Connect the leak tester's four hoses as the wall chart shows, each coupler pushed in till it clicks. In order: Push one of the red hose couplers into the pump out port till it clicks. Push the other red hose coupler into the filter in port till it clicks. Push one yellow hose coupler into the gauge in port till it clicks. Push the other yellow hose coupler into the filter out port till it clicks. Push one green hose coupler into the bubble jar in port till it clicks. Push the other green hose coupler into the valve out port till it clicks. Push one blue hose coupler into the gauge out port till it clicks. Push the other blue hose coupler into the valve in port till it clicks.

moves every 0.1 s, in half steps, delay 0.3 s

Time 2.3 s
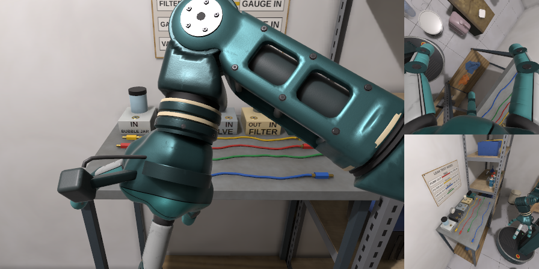C527 R480564309459591510485482597147t500416653i573542653m427542653e555527287

hold
R503498506500508502500t500506500i495497500m505497500
R508498515499518508500t500512500i490494500m510494500
R522496532497532512500t500511500i490494500m510494500
R538492548498544514500t500509500i491495500m509495500
R556490564496552515500t500506500i491495500m509495500
R570488574496554515500t500505500i491495500m509495500
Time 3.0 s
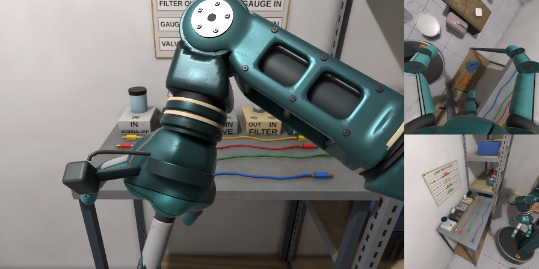C527 R481564312457589513494483598134t500425653i565538653m435538653e557527286

R578486581497554512500t500505500i491495500m509495500
R585484584497554510500t500507500i491495500m509495500
R591484584495552509500t500508500i491495500m509495500
R595482583497552506500t500508500i490494500m510494500
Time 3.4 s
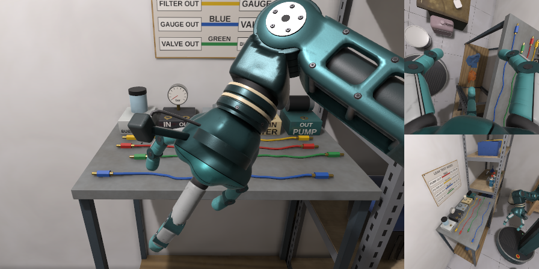C527 R494561326455585527532488594112t500433653i555532653m445532653e565527280

R597482581497552504500t500508500i490494500m510494500
R598482579497550504500t500508500i490494500m510494500
R602480576497550504500t500508500i490494500m510494500
R604480572498552502500t500508500i489494500m511494500
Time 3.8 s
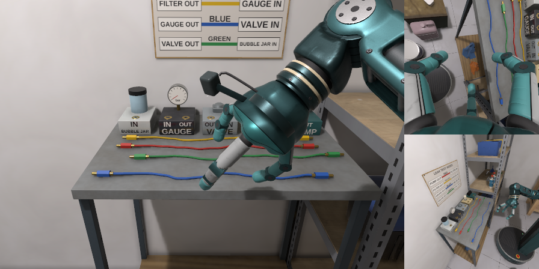C527 R513558344463584540566494575089t500442653i544525653m456525653e566527274

R603480570498552500500t500511500i489494500m511494500
R605480568498552500500t500512500i489493500m511493500
R607478565498554500500t500513500i489494500m511494500
R609478563498554500500t500513499i494497499m506497499
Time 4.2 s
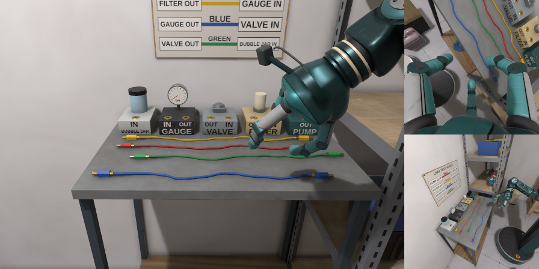C527 R535554360476584549589499546064t500452653i532518653m468518653e563527277

R608478559498556500500t500513499i495497499m504497499
R605478552500556498500t500504499m503498499
R590480541500548498500t500509497i485491494m515491494
R562486531500534498500t500502500i499500500m501500500
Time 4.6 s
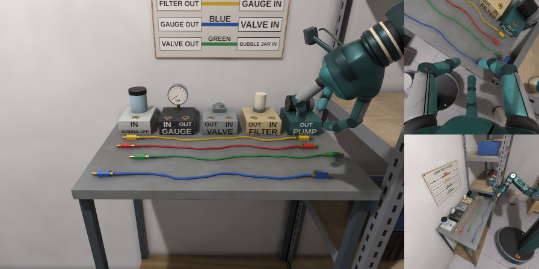C527 R558549373494585553600501510037t500468653i521512653m479512653e564527285

R534492518500520498500t500503501
R513496508502508498500t500501502
Rt500505498i494497497m506496497
Rt500516492i479488488m521488488
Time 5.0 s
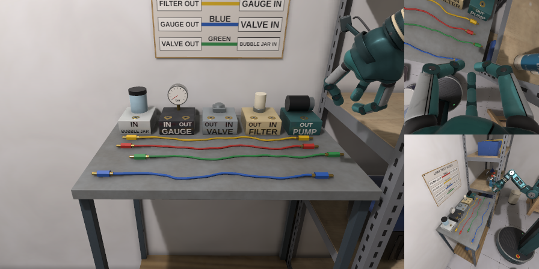C527 R575546381510585551598501479021t500476651i514508650m486508650e567527292

R500500498500500500500t500500501i502501501m498501501
Rt500496503 B500500504
B501500515
Rt500497501 B502500531
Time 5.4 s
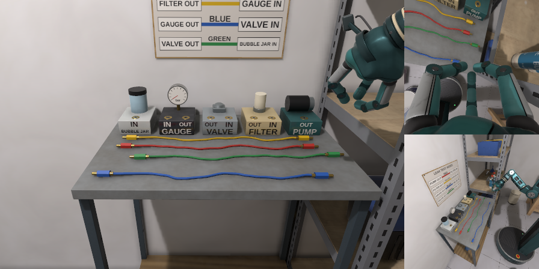C527 R576545382512585552597500477003t500486648i507504646m493504646e567527293

R496500502 B504500545
B504500557
R496502502 B505500566
B505500573
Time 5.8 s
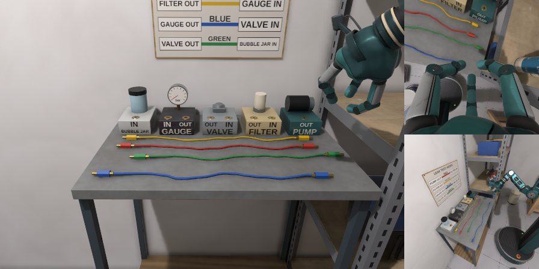C527 R570545383509585552599500483026t500478652i518511652m481511652e566527293

R498500498 B506500575
B506500574
B505500569
B504500562
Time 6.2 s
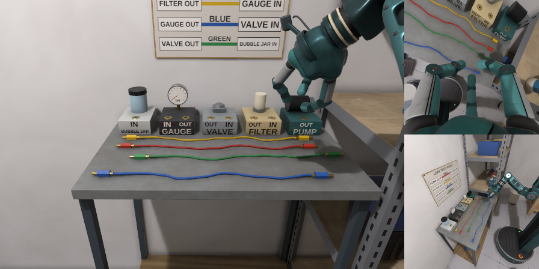C527 R545546385499585553600500503027t500478652i519511652m481511652e560527296

B504500551
B503500537
R504500500 B502500523
B502500510
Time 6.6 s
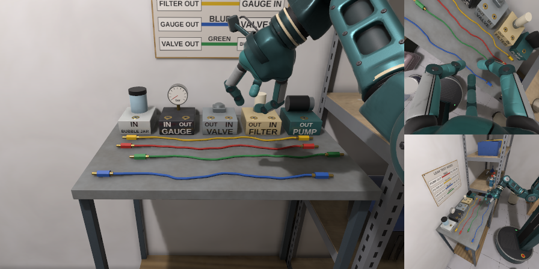C527 R522546382488585552598500522027t500478652i519511652m481511652e553527297

R504498501 B507500511
B516500525
R497502504 B527501543
B536502557
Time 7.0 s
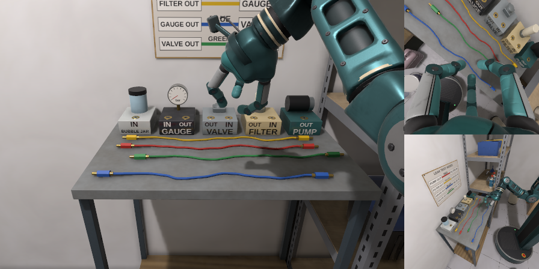C527 R515545380485585551596500528027t500478652i519511652m481511652e551527297

R493506507 B542502566
B544503570
R498500498 B545503572
B543503568
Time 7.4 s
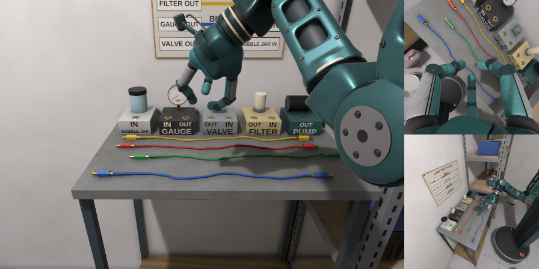C527 R496545384478585549591500540027t500478652i519511652m481511652e544527306

B538502560
B530502548
B521501533
B511501516
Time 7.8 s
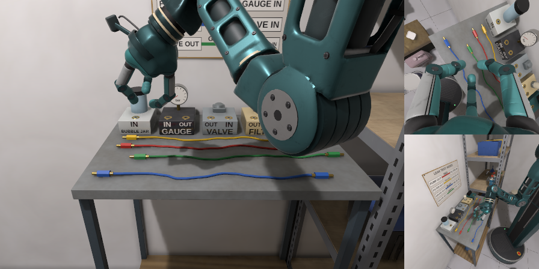C527 R466546386469585543581500558027t500478652i519511652m481511652e528527319

R508496497
hold
hold
hold
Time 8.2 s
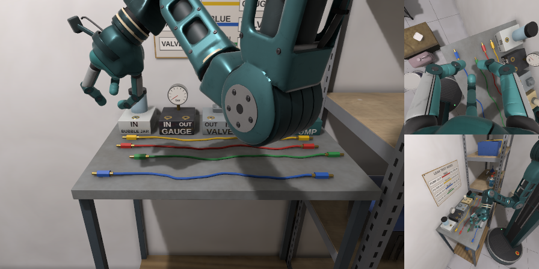C527 R453546385466585540576500565027t500478652i519511652m481511652e520527324

hold
hold
hold
hold
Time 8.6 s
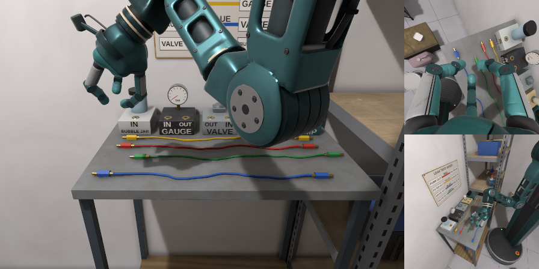C527 R454545385466585540576500565027t500478652i519511652m481511652e520527324

hold
R500506500
R498520500e500518500
R498536500e500536500
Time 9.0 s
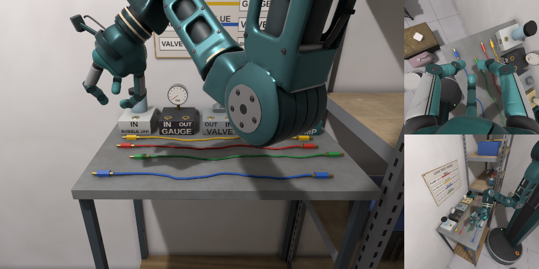C527 R454545385466585540576500565027t500478652i519511652m481511652e520527324

R500548500e502546498
R500552500e501544496
R502548500e502542498
R500540500e500542500
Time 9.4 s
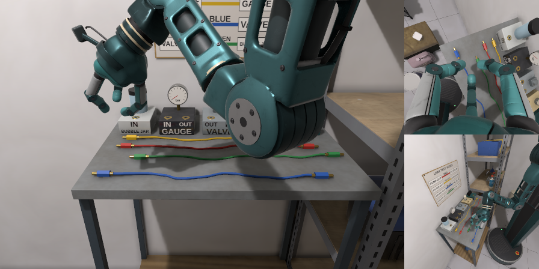C527 R454551385466585540576500565027t500478652i519511652m481511652e520530324

R500540500e500542500
R500538500e498542502
R500526500e497540506
hold
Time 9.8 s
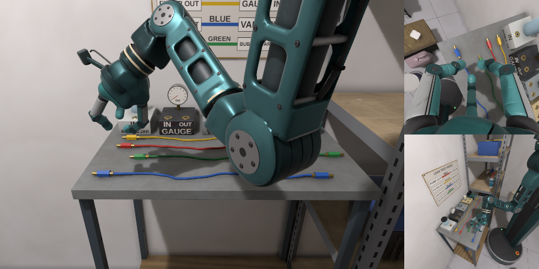C527 R454561385466585540576500565027t500478652i519511652m481511652e520539323

hold
R500500500
hold
hold
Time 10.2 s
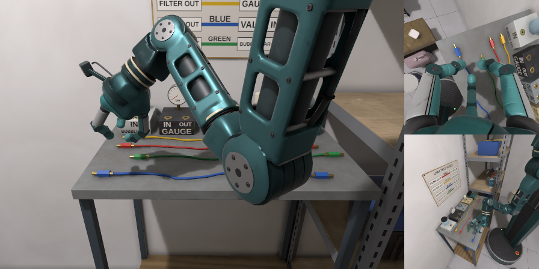C527 R454565385466585540576500565027t500478652i519511652m481511652e520547324

R515498504509496493500
R533496510520492485500
R553506522529486476500
R566520532535482470500
R575528537536478465500
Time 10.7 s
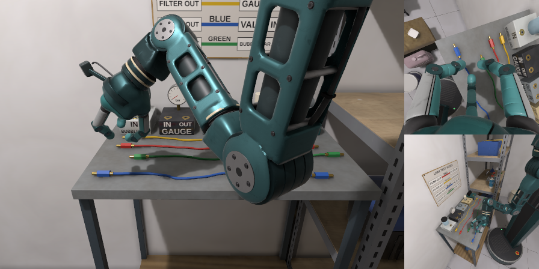C527 R455565385467584542576497565027t500478652i519511652m481511652e520547324

R577530539534474464500
R577532539528470462500
R575530539525468461500
R573528539523468459500
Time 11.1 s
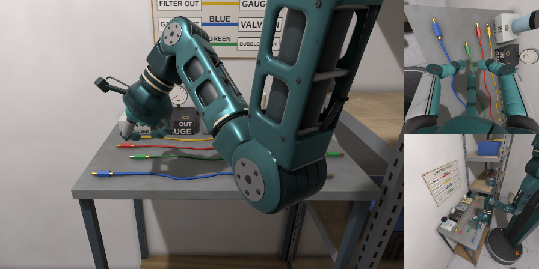C527 R468568392477578558563467570027t500478652i519511652m481511652e523547320

R573526537519468459500
R573522533515466460500
R572520531511464458500
R570518530507462459500
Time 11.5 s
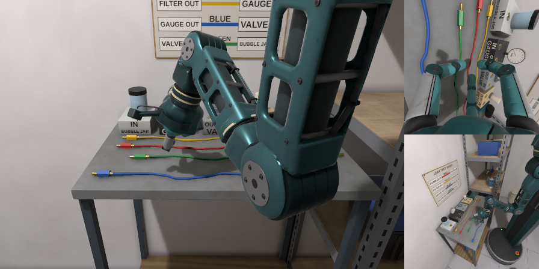C527 R485574400483571568533439572027t500478652i519511652m481511652e525547318

R568514530505462459500
R568512530503462457500
R568510528501464458500
R566508526497464458500
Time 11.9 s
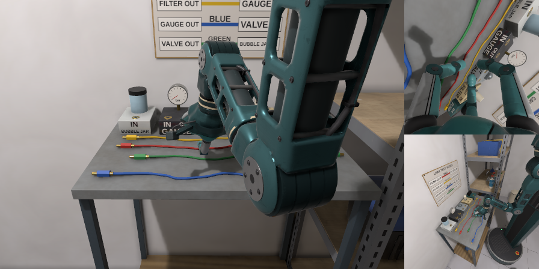C527 R500579407485570570494429570027t500478652i519511652m481511652e525547319

R565504524493464459500
R563502524491464459500
R563502522489464457500
R561500521485466458500
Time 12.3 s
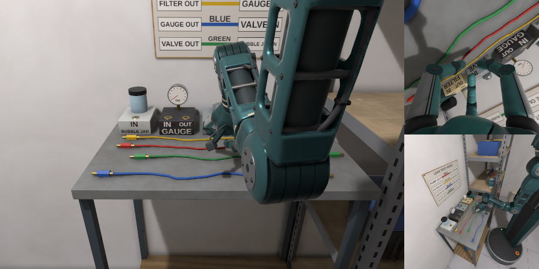C527 R515581413487574566455437563027t500478652i519511652m481511652e524547323

R561496521483468458500
R561494519481470458500
R560494515479470458500
R558494513475472459500
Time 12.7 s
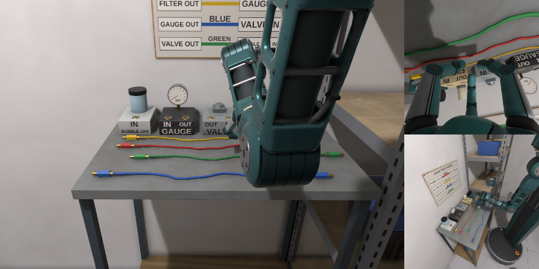C527 R529582417495583556424460551027t500478652i519511652m481511652e524546330

R558492513473476457500
R556492511471478457500
R554492510469480459500
R551492508467484460500
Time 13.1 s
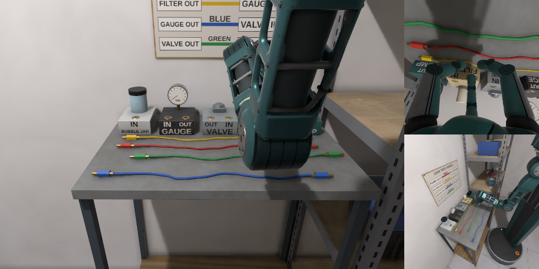C527 R542581420509590542407493536027t500478652i519511652m481511652e524544338

R551492506465486460500
R547496504463488460500
R543502503463492462500
R532512502470496471500
